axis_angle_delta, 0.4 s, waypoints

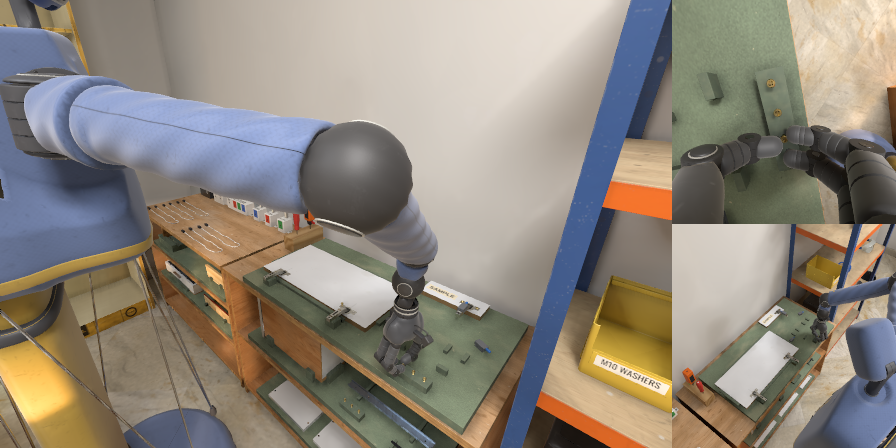R 639 -555 46, 0 0 -100, -100 6 0, 2, tips 0 -13 158, 15 12 159, -15 10 159. Base. Camera 133 -1008 751, 51 76 -40, 83 -56 -1

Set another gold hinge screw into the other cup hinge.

position: 0.0 0.4 2.7; rotation: 0.55 0.02 0.84 0.1; gripper: 0.1; thumb: 0.0 0.1 0.0; index: 0.0 -0.1 0.0; middle: 0.0 0.1 0.0
base: 0.0 0.0 0.0
